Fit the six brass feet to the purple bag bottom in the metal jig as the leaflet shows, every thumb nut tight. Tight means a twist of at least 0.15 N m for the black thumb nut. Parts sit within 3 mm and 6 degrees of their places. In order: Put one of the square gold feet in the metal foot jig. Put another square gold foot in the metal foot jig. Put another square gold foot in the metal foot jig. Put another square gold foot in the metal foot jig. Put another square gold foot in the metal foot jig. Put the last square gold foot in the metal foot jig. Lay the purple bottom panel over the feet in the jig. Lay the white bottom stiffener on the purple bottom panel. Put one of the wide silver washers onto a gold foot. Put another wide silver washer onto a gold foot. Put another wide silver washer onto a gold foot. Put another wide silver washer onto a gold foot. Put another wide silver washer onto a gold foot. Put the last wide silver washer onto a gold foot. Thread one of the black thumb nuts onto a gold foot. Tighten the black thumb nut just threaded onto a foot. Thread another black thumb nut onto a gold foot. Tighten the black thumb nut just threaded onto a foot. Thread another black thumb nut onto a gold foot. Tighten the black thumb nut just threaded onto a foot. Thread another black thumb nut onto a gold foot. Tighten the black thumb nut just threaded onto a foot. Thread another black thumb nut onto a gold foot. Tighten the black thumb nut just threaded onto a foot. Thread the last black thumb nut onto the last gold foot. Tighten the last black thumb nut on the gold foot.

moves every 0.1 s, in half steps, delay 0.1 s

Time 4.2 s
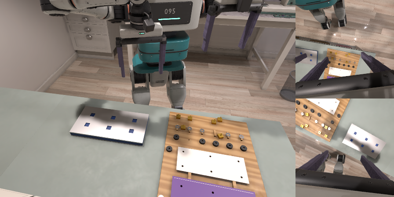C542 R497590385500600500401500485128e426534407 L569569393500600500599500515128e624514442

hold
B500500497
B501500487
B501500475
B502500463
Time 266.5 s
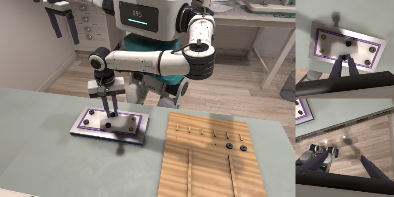C542 R401591460500600500418500557128e383549528 L464636374500600500400500498020e536560355

L500500500500608500500
L500500500500608500500e498490500
L500500500500608500500
L500500500500610500500
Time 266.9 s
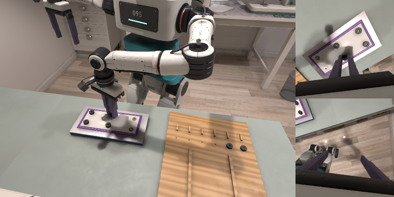C542 R401590460500600500418500557128e383549528 L464636374500600500432500573020e536559355

L500500500500610502500
L500500500500608502500
L500500500500608500500
L500500500500608500500
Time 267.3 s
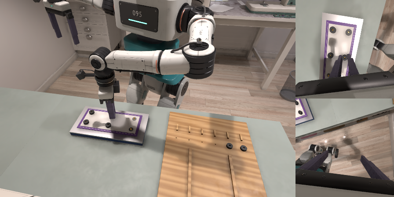C542 R401591460500600500418500557128e383549528 L464636374500600500498500600020e536559355

L500500498500608500500
L500500498500610500500
L500500498500610500500
L500500498500608500500e498492500
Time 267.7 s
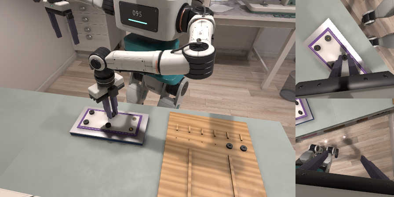C542 R401591460500600500418500557128e383549528 L464636374500600500580500560020e536560355

L500500498500608500500
L500500498498608500500
L500500498498608500500
L500500498500608500500
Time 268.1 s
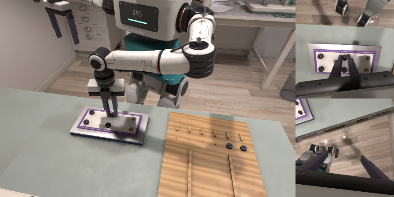C542 R401591460500600500418500557128e383549528 L464636374500600500598500481020e536559355

L500500498500608500500
L500500500500610500500
L500500500498610500500
L500500500498608500500
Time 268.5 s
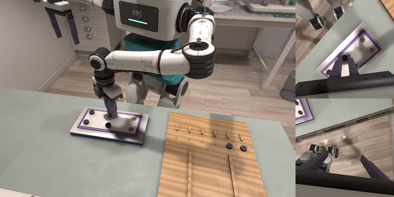C542 R401591460500600500418500557128e383549528 L464636374500600500552500414020e536559355

L500500500500600500510
L500500500500562500509
L500500500500522500500
hold
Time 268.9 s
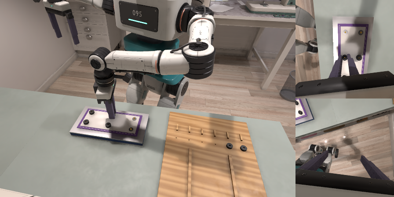C542 R401591460500600500418500557128e383549528 L464636374500600500495500400020e536559355

hold
hold
L500500500500492500500e500494498
L500500500500454500500e500492500
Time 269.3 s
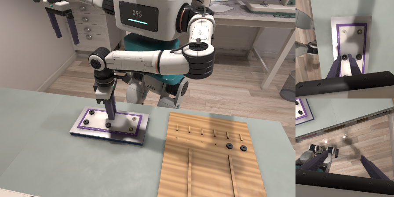C542 R401591460500600500418500557128e383549528 L464636374500600500495500400029e536559355

L500500500500412500500
L498500500500394500500
L500500500500392500500
L500500500500392500500
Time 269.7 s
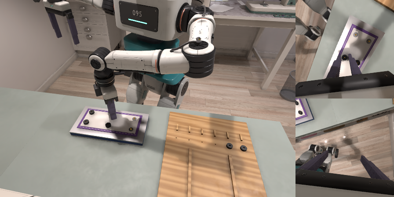C542 R401591460500600500418500557128e383549528 L464636374500600500558500418029e536559355

L500500500500392500500
L500500500500390500500
L500500500500390500500e500496498
L500500500500392500500
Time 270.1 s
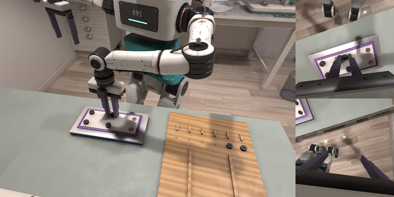C542 R401591460500600500418500557128e383549528 L464636374500600500599500488029e536559355

L500500500500392500500
L500500500500392500500
L500500500500392500500
L500500500500392500500
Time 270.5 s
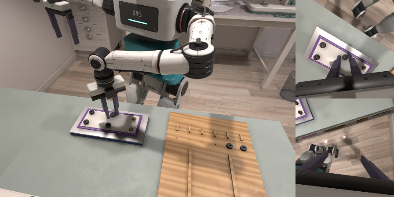C542 R401591460500600500418500557128e383549528 L464636374500600500575500566029e536559355

L500500500500392500500
L500500500500392500500e498494500
L500500500500390500500
L500500500500390500500
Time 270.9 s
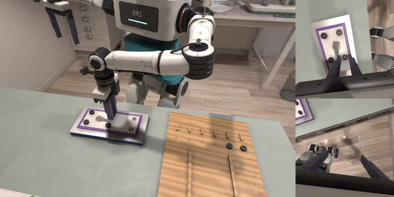C542 R401591460500600500418500557128e383549528 L464636374500600500512500599029e536559355

L500500500500392500500
L500500500498392500500
L500500500498392500500
L500500500500392500500
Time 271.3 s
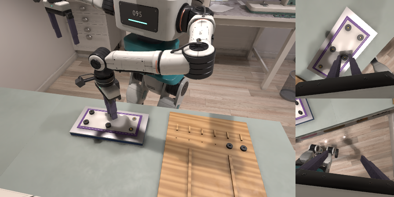C542 R401591460500600500418500557128e383549528 L464636374500600500427500568029e536560355

L500500500500392500500
L500500500500392500500e498494500
L500500500500392500500
L500500500500392500500
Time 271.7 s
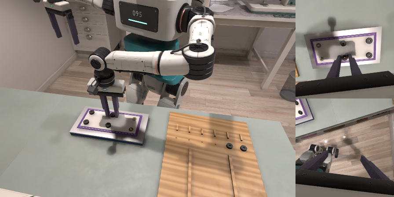C542 R401591460500600500418500557128e383549528 L464636374500600500400500492029e536559355

L500500500500398500471
L500500500500438500500
L500500500500478500500
hold
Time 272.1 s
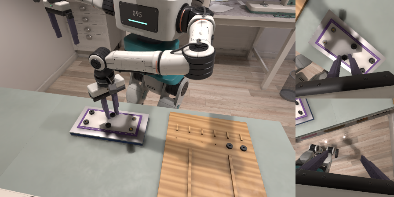C542 R401591460500600500418500557128e383549528 L464636374500600500422500437029e536560355

hold
hold
hold
hold
L500500500500548500500
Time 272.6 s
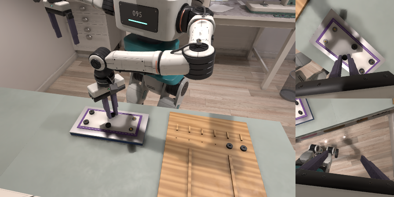C542 R401591460500600500418500557128e383549528 L464636374500600500423500437021e536560355

L500500500500594500500
L500500500500606500500
L500500500500608500500
L500500500500610500500
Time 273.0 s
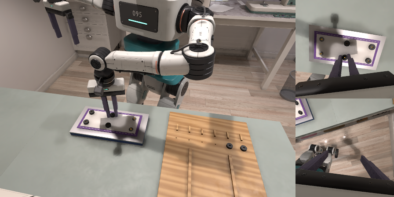C542 R401591460500600500418500557128e383549528 L464636374500600500400500509021e536560355

L500500500500608500500e500496500
L500500500500608500500
L500500500500608500500
L500500500500608500500
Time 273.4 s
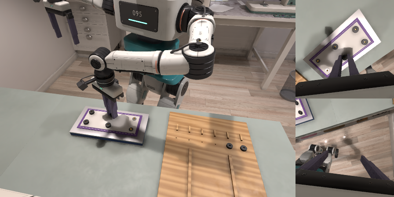C542 R401591460500600500418500557128e383549528 L464636374500600500440500580021e536560355

L500500500500610500500
L500500500500610500500
L500500498500608500500e498492500
L500500498500608500500
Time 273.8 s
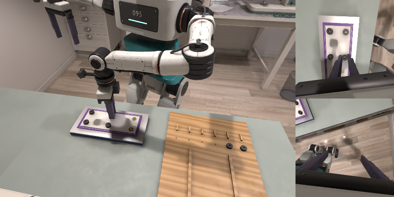C542 R401591460500600500418500557128e383549528 L464636374500600500509500600021e536560355

L500500498500608500500
L500500498500608500500
L500500498500608500500
L500500498500610500500
